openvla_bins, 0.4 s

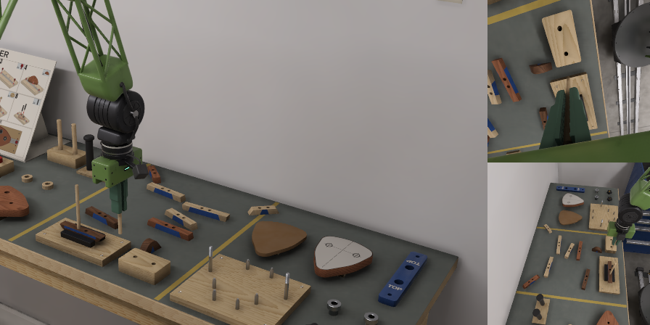R -270 110 1593, -4 91 41, -51 33 -79, 6. Base. Camera 883, 4 -91 -41

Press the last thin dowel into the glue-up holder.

73 111 162 128 128 128 1 128 128 128
